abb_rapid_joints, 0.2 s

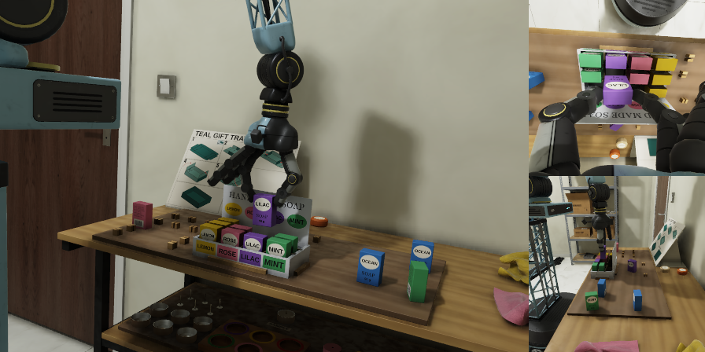R joints 19 37 -3 126 12 19 -131, 534 -183 952, 0 4 -100, -13 99 4, 44, tips 0 -34 175, 30 125 156, 0 33 180, -30 123 159. Torso joints 641. Base. Camera -335 -731 1155, 83 53 -15, 55 -83 8
MoveAbsJ [19.3,36.7,-3.4,125.8,12.5,18.7,-131.3], vmax, fine, tool0;
g_MoveTo 43.6;
Set_thumb [0.0,-33.5,175.5];
Set_index [30.3,125.1,156.5];
Set_middle [0.0,33.4,179.6];
Set_ring [-30.3,122.9,158.7];
Set_torso [641.1];
Set_base [0.0,0.0,0.0];

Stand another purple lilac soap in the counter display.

MoveAbsJ [20.8,37.7,-2.3,125.3,13.2,19.0,-131.6], vmax, fine, tool0;
g_MoveTo 28.8;
Set_thumb [0.0,-28.5,174.2];
Set_index [30.3,125.0,156.5];
Set_middle [0.0,27.0,177.9];
Set_ring [-30.3,125.3,156.3];
